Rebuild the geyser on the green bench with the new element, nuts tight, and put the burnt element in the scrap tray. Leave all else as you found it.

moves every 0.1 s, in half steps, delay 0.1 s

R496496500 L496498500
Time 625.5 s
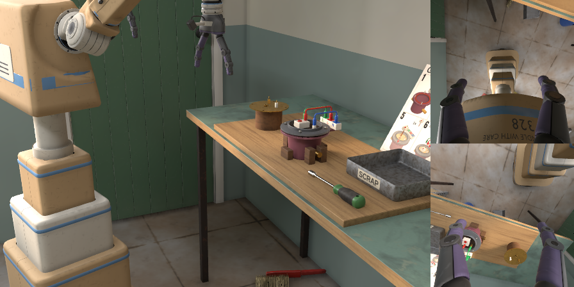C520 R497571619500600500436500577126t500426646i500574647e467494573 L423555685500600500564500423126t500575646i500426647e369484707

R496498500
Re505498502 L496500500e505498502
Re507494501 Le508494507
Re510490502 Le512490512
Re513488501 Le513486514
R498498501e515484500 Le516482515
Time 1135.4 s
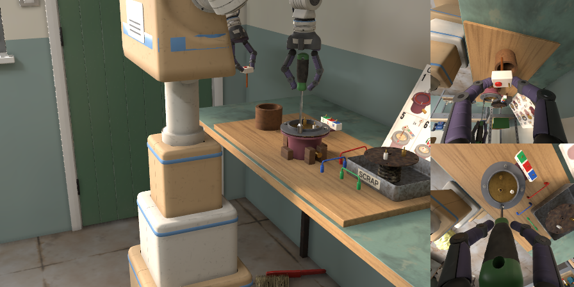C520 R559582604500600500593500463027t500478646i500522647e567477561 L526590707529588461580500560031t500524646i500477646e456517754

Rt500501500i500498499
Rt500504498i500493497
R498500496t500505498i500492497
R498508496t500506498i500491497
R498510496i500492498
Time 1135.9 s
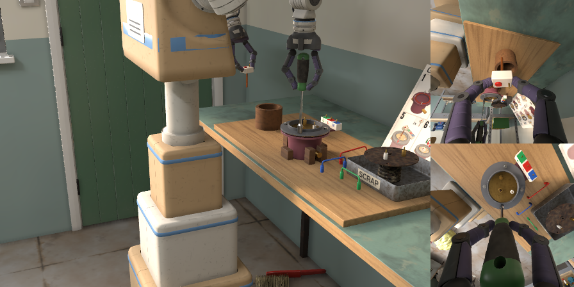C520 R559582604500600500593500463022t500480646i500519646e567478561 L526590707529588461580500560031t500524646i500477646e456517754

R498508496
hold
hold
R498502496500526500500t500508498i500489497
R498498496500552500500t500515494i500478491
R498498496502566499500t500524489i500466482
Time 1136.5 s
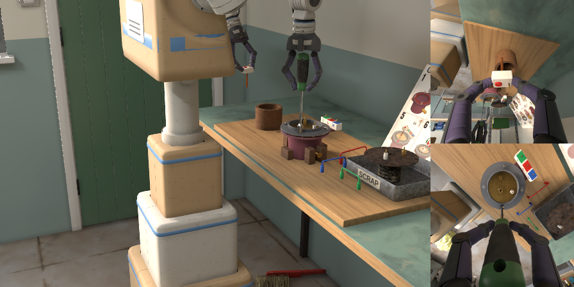C520 R559583604500600500591500458022t500480646i500519646e567478561 L526590707529588461580500560031t500524646i500477646e456517754

R498498496502564499500t500526488i500464481
R498498496500566500500
R499498498500566500500e502502504
R499498498500566500500i500464481
R499498498500564500500
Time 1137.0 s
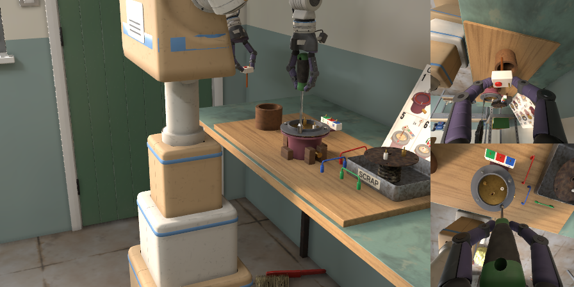C520 R559582604500600500553500415019t500481645i500518646e568480560 L526590707529588461580500560031t500524646i500477646e456517754

R498498496502564499500
R498498496502564499500
R498498496500564500500
R499500498500564500500e501504502
R499500498500566500500
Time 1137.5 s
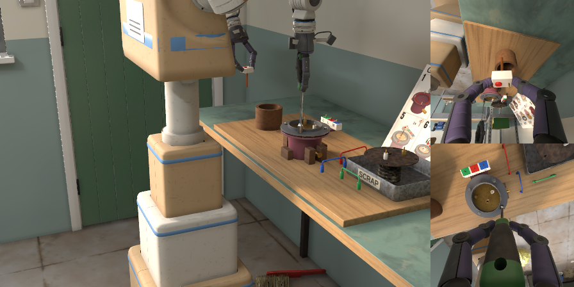C520 R559582604500600500499500400019t500482645i500518646e569481560 L526590707529588461580500560031t500524646i500477646e456517754

R498498496500566500500
R498498496502564499500
R498498496502564499500
R499498498500564500500
R499498498500566500500e502502504
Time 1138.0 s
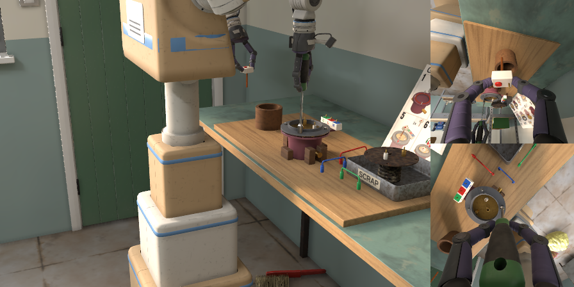C520 R559582604500600501445501417019t500482645i500518646e570482559 L526590707529588461580500560031t500524646i500477646e456517754

R499498498500564500500
R498498496502564499500
R498498496502564499500
R498498496502566499500
R499498498500566500500
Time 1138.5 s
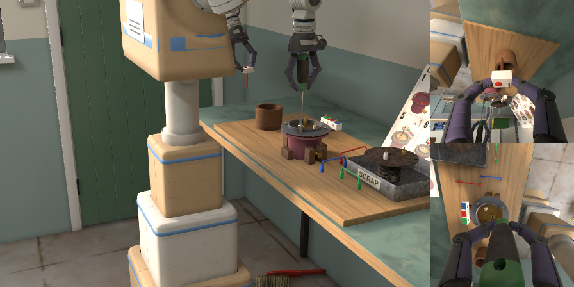C520 R559582604500600501408500460020t500482645i500518646e570483559 L526590707529588461580500560031t500524646i500477646e456517754

R499500498500562500500e501502502
R498498496500476500500
hold
hold
hold
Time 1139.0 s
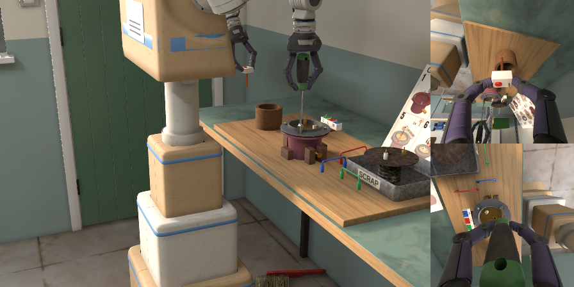C520 R559582604500600500404500472019t500482645i500518646e570484558 L526590707529588461580500560031t500524646i500477646e456517754

hold
R499500498502516499500
R499504498502528499500
R498504496500534500500
R498504496500534500500
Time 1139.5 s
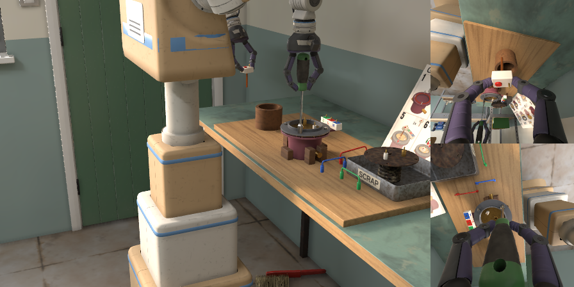C520 R559583604500600501401500484019t500482645i500518646e571484558 L526590707529588461580500560031t500524646i500477646e456517754

R498504496500524500500
hold
hold
R498500496500468500500
R498498496500440500500
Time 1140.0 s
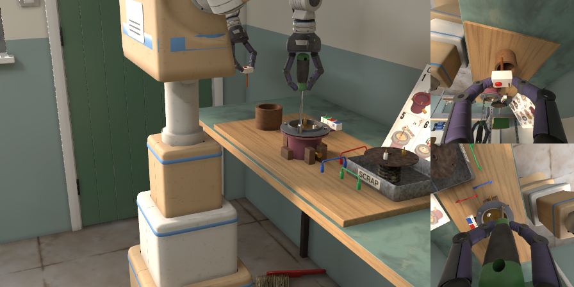C520 R559583604500600501400500495020t500482645i500518646e571485558 L526590707529588461580500560031t500524646i500477646e456517754

R498498496500450500500
hold
hold
hold
hold
R499500498502510499500
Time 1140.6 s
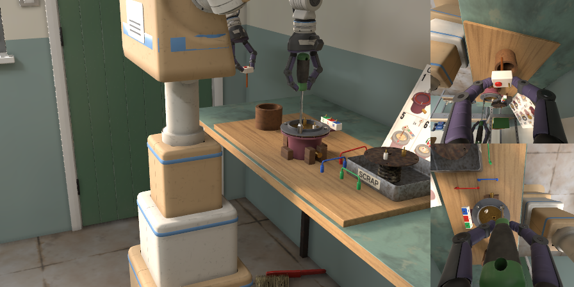C520 R559582604500600500405500468019t500482645i500518646e571484558 L526590707529588461580500560031t500524646i500477646e456517754

R499500498502518499500
R498498496500514500500
hold
hold
R499494498
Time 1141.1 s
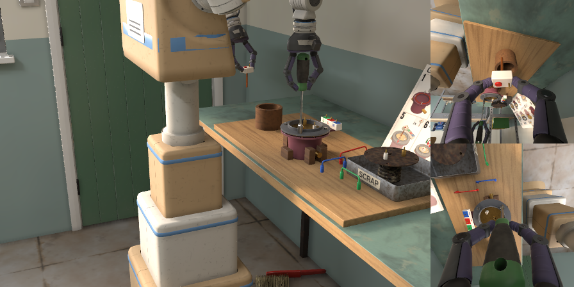C520 R559582604500600501403500476019t500482645i500518646e571485558 L526590707529588461580500560031t500524646i500477646e456517754

R498488496
R498478496
R499470494502500499500
R502470479507498501500
R508478459513496505500e499494419
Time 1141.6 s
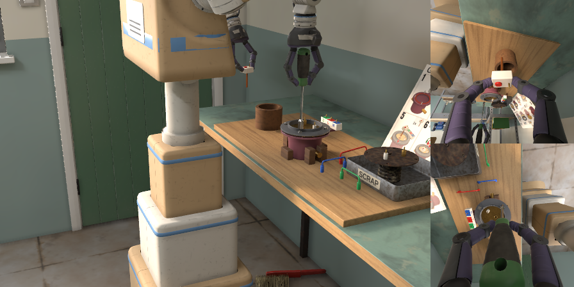C520 R559578603500600502403501476019t500482645i500518646e570482556 L526590707529588461580500560031t500524646i500477646e456517754

R519494430524494509500
R525510405534492511500
R527520391539492513500
R524522393539490513500
R525524394541490512500
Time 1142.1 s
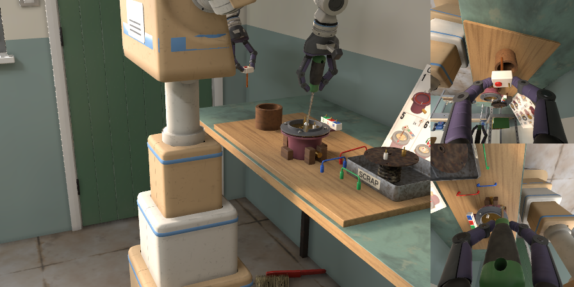C520 R564579583490596527405499470019t500482645i500518646e566491519 L526590707529588461580500560031t500524646i500477646e456517754

R523528402538490511500
R519544421530492508500
R512562444520496504500
R507576473507498501500e501534497
R502578490e518530510
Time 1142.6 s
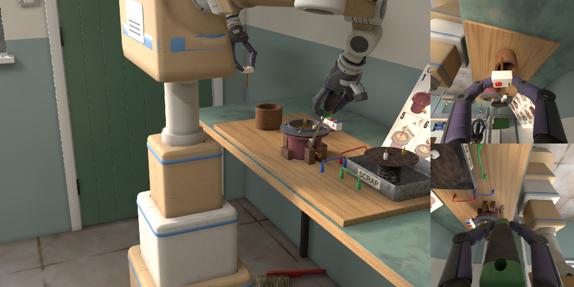C520 R569591564481584550407500464019t500482645i500518646e547510491 L526590707529588462580500560031t500524646i500477646e456517754

R497574499
R496562502
R496546502
R498530501
R497512499
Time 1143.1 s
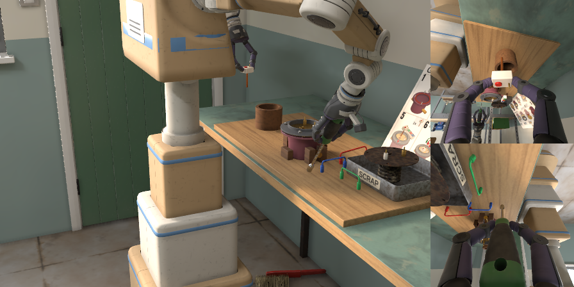C520 R569608564480584550407500463019t500482645i500518646e551516495 L526590707529588462580500560031t500524646i500477646e456517754

hold
hold
R498496501
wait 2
R498496501
R498496505
hold
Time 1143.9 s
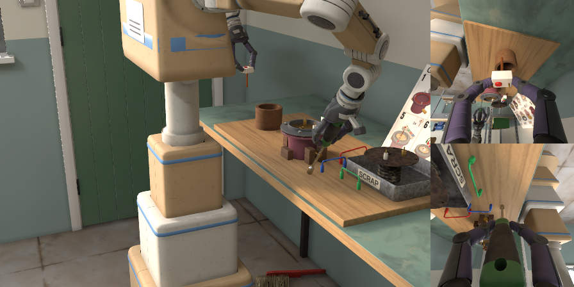C520 R569609564481585550407500463019t500482645i500518646e552517495 L526590707529588462580500560031t500524646i500477646e456517754

R498496501
hold
hold
R499502494497500499500t500522490i500468484
R503506488494500496500t500518492i500473488
R504510485489500496500t500515494i500478491
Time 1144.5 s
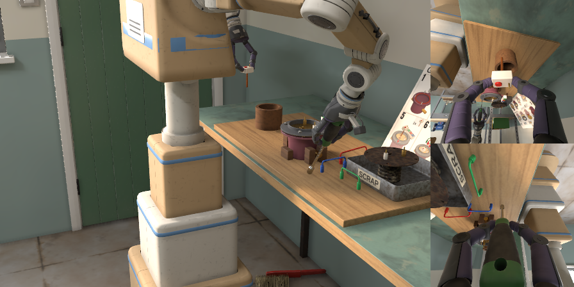C520 R570609564481585549407500463019t500482645i500518646e552517495 L526590707529588462580500560031t500524646i500477646e456517754

R505514482487500495500t500513495i500481493
R508524474481500491500t500512496i500483494
R509534467475500489500t500511496i500485495
R511540466470500487500t500510496i500486495
R511542471470500487500t500509497
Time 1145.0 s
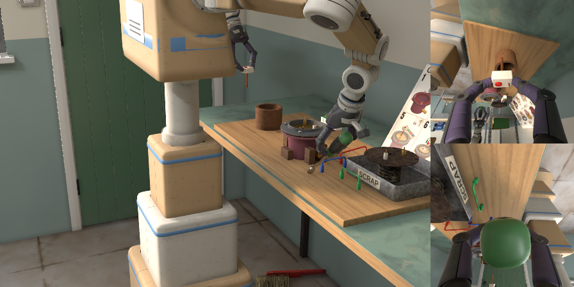C520 R572615558486592537407501463020t500481646i500518647e554517497 L526590707529588462580500560031t500524646i500477646e456517754

R508546474470500487500i500487496e527520530
R505546478471500489500i500488496
R503548483471502489500t500509497
R503544488473500488500t500508497
R501538493478500490500
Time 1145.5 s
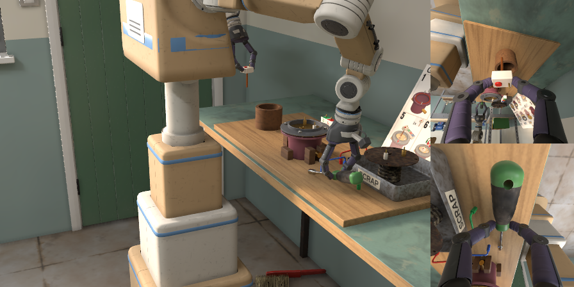C520 R575628551495599513407500463021t500481646i500519647e561522505 L526590707529588462580500560031t500524646i500477646e456517754

R500528496483500492500
R499514498
Ri500489496
R497498499
hold
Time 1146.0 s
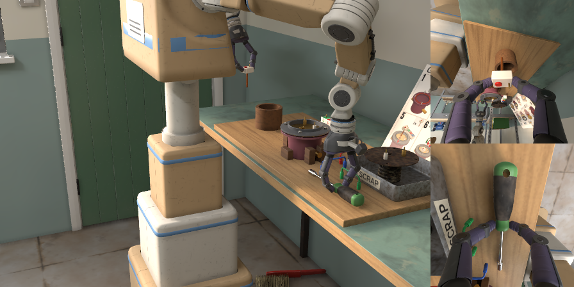C520 R576634549500600501407500463021t500481646i500519647e565525511 L526590707529588462580500560031t500524646i500477646e456517754

hold
hold
hold
R497498499
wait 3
R499498498t500504499i500494499
Rt500501500i500499500
Rt500498500i500502500
Rt500496500i500504500
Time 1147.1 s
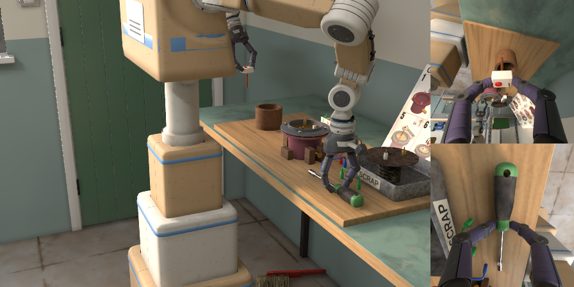C520 R575635549500600501407500463022t500480646i500520647e565525511 L526590707529588461580500560031t500524646i500477646e456517754

Rt500489499i500511499
Rt500490500
Rt500494500i500507499
Ri500502500
R497484499 L502498486
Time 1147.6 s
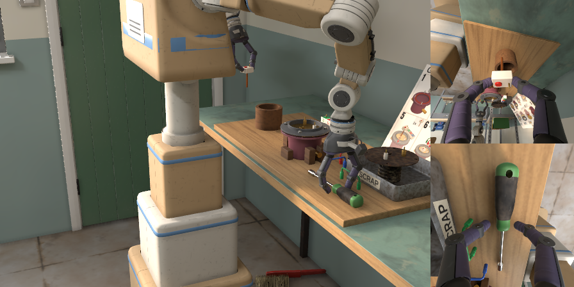C520 R575634549500600501407500463043t500470646i500530646e565525511 L526590707529588462580500560031t500524646i500477646e456517754

R497458499 L513498461500504500500
R501438502500504500500t500488500i500512500 L523498435500506500500
R503432507500510500500t500476500i500524500 L531500418500506500500
R508444512498528501500t500476500i500525500 L535500407500508500500
R509468516498552501500 L535498407500508500500
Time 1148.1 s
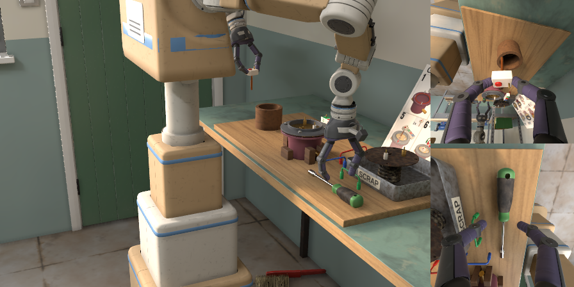C520 R576624550501600501406501466064t500459646i500540647e564520508 L530590696527588461582500557031t500524646i500477646e467519752

R513486518498570501500t500494500 L535498407499508498500
R514494522500576500500 L535498407499508498500e593504458
R515496524500576500500 L534500410499508498500e590504451
R515498524500576500500 L535498407500508500500e587504445
R516498526500578500500 L534500406500508500500e586504437
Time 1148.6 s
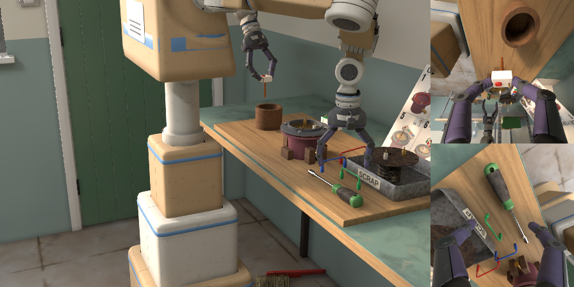C520 R580620555501600500403501522096t500443646i500556647e566520512 L540591672525588459586500551031t500524646i500477646e490521743

R516496526500578500500 L535498407499506498500
R518496525500576500500e516502530 L534498410499506498500
R515496524500576500500 L534498410499508498500
R515498524500568500500 L534500410500508500500
R511502519500558500500 L533500408500508500500
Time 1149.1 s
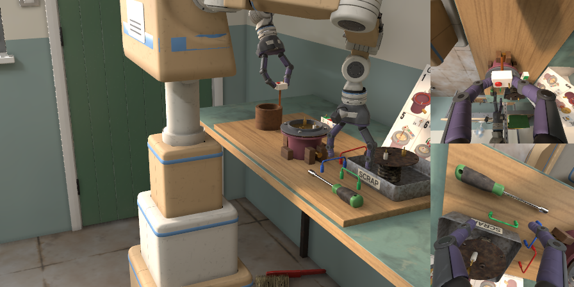C520 R585620561500600500439500579096t500443646i500556647e570521519 L550591648521588457589500545031t500524646i500477646e510522725

R506502513499538498500 L533498408499508498500
R501500506499518498500 L534498410499508498500
L530502421499506498500
L522506437499504498500
L515514456
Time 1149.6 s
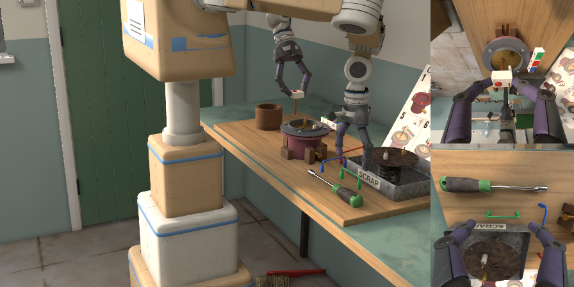C520 R587621564500600499465501594096t500443646i500556647e571523522 L559592624518588455592501538031t500524646i500477646e522522703

L509520472
L504518485
L500508496
hold
hold
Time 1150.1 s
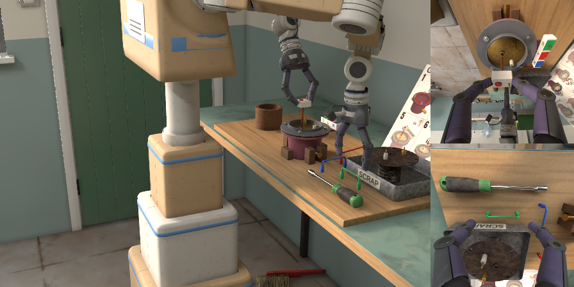C520 R587621564500600499465501594096t500443646i500556647e571523522 L562596617518588455593501538031t500524646i500477646e523525695

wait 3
R496496502 L495496502
hold
hold
R496496502 L496498502
hold
hold
L497504503
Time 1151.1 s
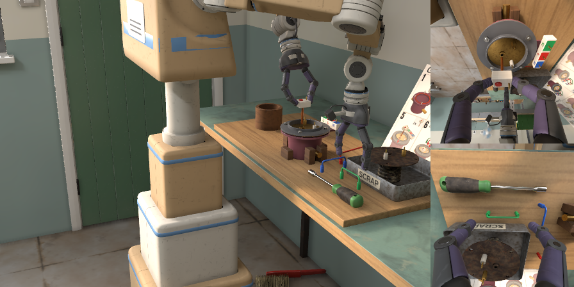C520 R587621564500600499465501594096t500443646i500556647e571523522 L562596617518587455593500538031t500524646i500477646e523525696

L498510505497500499500
L497514503
L496516502
L497520499
L498526501
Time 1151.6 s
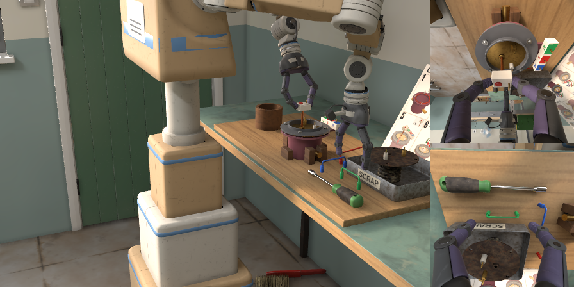C520 R587621564500600499465501594096t500443646i500556647e571523522 L562600618518587454593500538031t500524646i500477646e523527696

L496532502
L496538502
L496536502
L496530502
L496522502
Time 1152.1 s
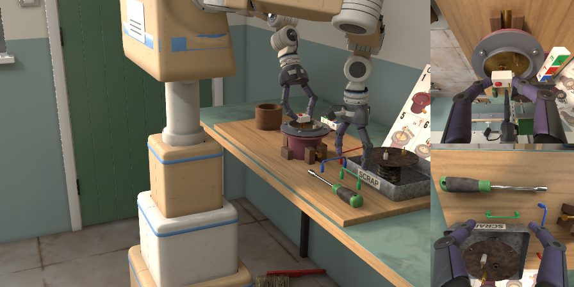C520 R587621564500600499465501594096t500443646i500556647e571523522 L562609618518587454593501538031t500524646i500477646e522533695

L496516502
L496508502
hold
hold
L496496502
hold
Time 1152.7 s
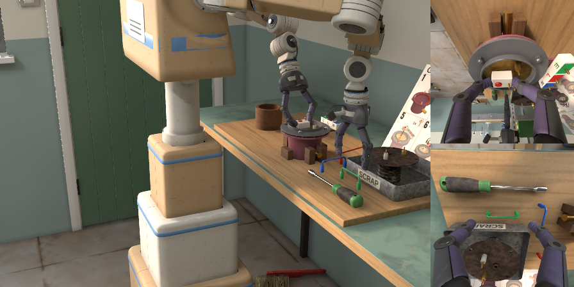C520 R587621564500600499465501594096t500443646i500556647e571523522 L562612618518587454593500538031t500524646i500477646e521535694

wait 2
L496498502t500493498i500510497
Lt500499500i500502500
Lt500502500i500498500
Lt500504500i500496500
hold
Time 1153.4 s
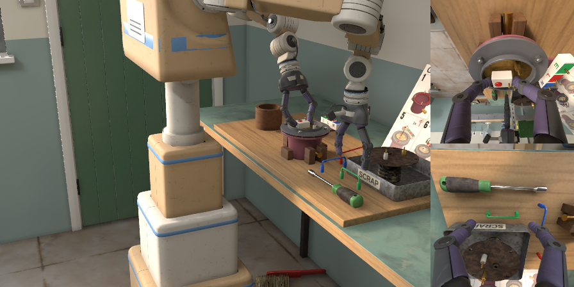C520 R587621564500600499465501594096t500443646i500556647e571523522 L562612618518587454593500538034t500526646i500475647e521535694

hold
Lt500501500i500498500
Lt500501500
L498490501
L496476502
L495462504500498500500
L492458510499494498500
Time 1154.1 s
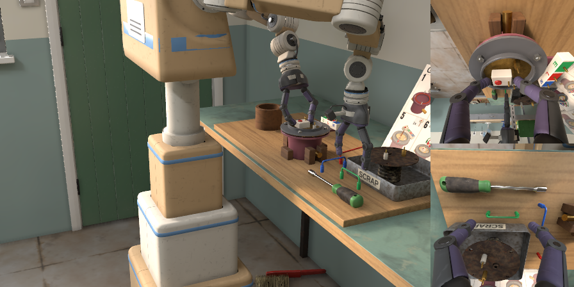C520 R587621564500600499465501594096t500443646i500556647e571523522 L562611618518587454593500538041t500529646i500471647e521534695

L487464519497490499500
L479482531495484498500
L473496541494480496500
L469502543494478496500
L471502542494476496500
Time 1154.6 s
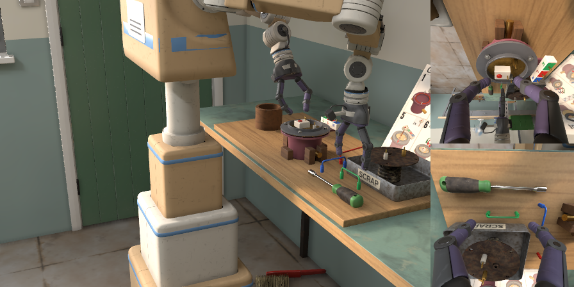C520 R587621564500600499465501594096t500443646i500556647e571523522 L559605624525585454588500548041t500529646i500471647e519533704

L473502538494478496500
L478502534495482498500
L487500519
hold
hold
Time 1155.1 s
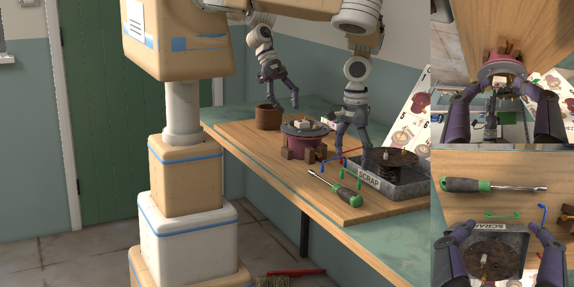C520 R586621564500600499465501594096t500443646i500556647e571523522 L553605632535582455579500562041t500529646i500471647e512538715

hold
L496498502499500498500
R496504502 Lt500496500i500505500
R496526502500498500500 L496502502
R496546502500496500500 L497504499t500496500i500505500
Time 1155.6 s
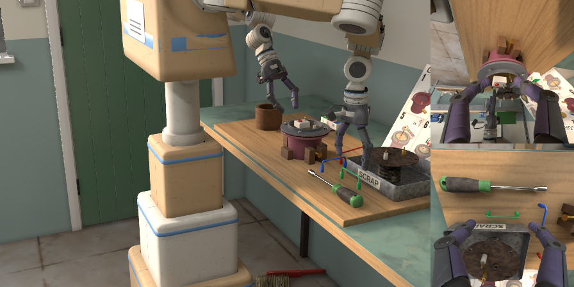C520 R587621564500600499465501594096t500443646i500556647e571523522 L553605632535582455579500562040t500528646i500472647e512538715

R497552503502496499500 L497504499t500496500i500505500
R497548503 L498504501t500496500i500505500
R496536502 L498504501t500496500i500505500
R498522501 L498504501t500496500i500505500
L496504500t500496500i500505500
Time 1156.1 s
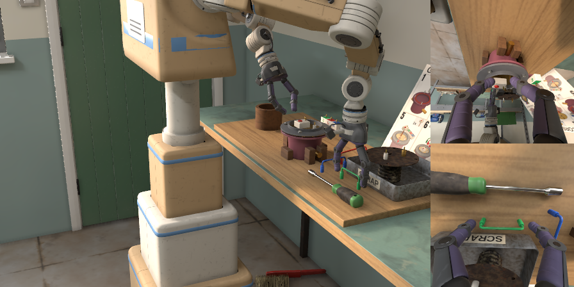C520 R586634564500600500463500593096t500443646i500556647e571530525 L554607632535582455579500562025t500522646i500480647e512539715

R498500501500500500500 L496504500t500496500i500505500
L497504499t500496500i500505500
Lt500496500i500505500
Lt500496500i500505500
Rt500505500i500497500 Lt500496500i500505500
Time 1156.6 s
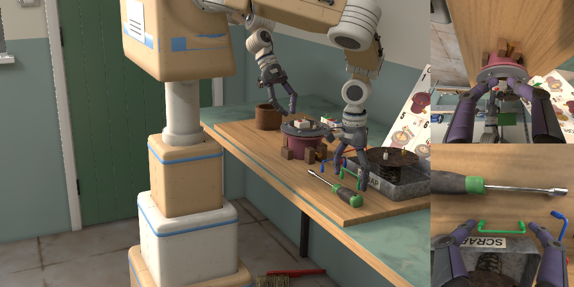C520 R586635564500600500462500593096t500443646i500556647e571531525 L554609632535582455579500562012t500516646i500487647e512540715

Rt500506500i500495500 L496498502t500496500i500505500
Lt500496500i500505500
Ri500495500 Lt500496500i500505500
Ri500495500 Lt500496500
Rt500501500i500495500 Lt500496500
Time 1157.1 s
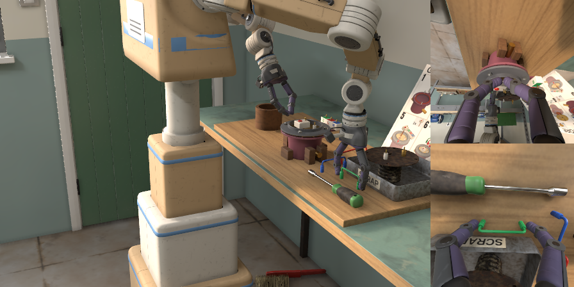C520 R586635564500600500462500593086t500449646i500552647e571531525 L554609632535582455579500562000t500509646i500494647e511540715

Rt500502500i500495500 Lt500498499i500505498
Rt500499500i500499500 Lt500496498i500507497
Rt500503500i500495500
Rt500507500i500489500
Ri500490500
Rt500508500i500489500
Rt500508500
Lt500497499
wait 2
R496484502 L498500501i500505497
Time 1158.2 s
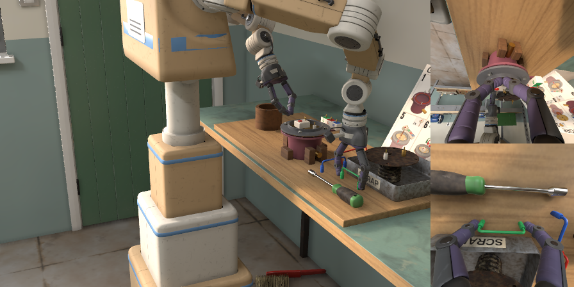C520 R586635564500600500462500593080t500450646i500547647e571531525 L554609632535582455579500562000t500508646i500495647e511540715

R496466502 L499502498
R498440501 L499504498i500505498
R498416501 L497504499t500497498i500505498
R498398501e502444486 L497504499t500498498
R497390503500498500500e500440485 L497502499
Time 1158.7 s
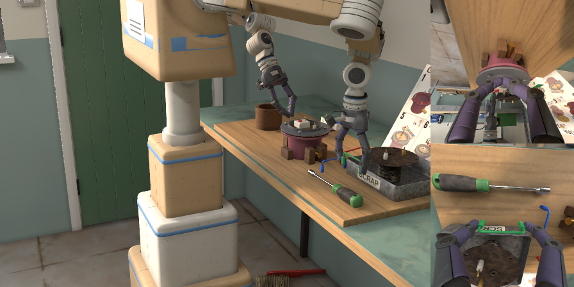C520 R587622564501600500463500593080t500450646i500547647e571525522 L554610631535582455579500562000t500508646i500495647e511541714

R493400523500486500500e510444508 L500502500t500498499
R486422546499468503500e516450535 L500504500
R482452576497446503500e530458570 L500504500i500504498
R479476599498430501500 L500500500
R476492612498422501500 L497504499
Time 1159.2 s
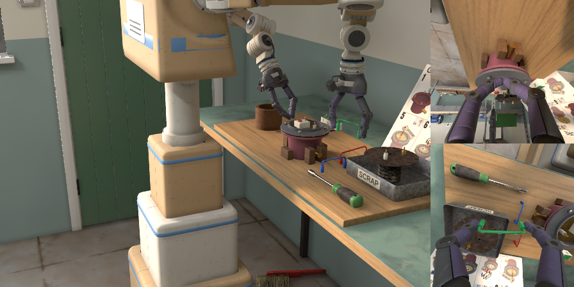C520 R584603575500600500439500579080t500450646i500547647e573512526 L554611631535582455579500562000t500509646i500495646e511542714

R474496613500424500500 L497506499502498499500
R474494613500422500500 L497504499
R473494611500422500500 L497504499
R475494610500424500500
R475496615502422499500e485488612
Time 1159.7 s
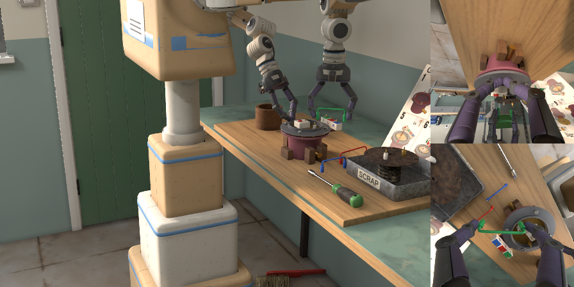C520 R579603604500600499402500522080t500450646i500547647e577510553 L555613630535582456578500562000t500509645i500495646e511543712

R476496607502426499500
R476496603502428499500
R482508576502446499500
R489522543502470499500
R495520513502488499500 Lt500498499
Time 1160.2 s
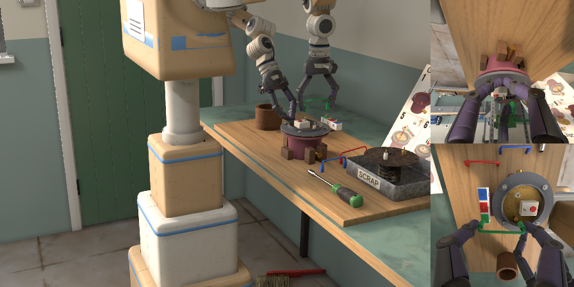C520 R574604628500600500406500465080t500450646i500547647e571509579 L555613631536582456578500562000t500509645i500495646e511543712

R498510501
hold
hold
R497496499 Li500503498
hold
L499498498
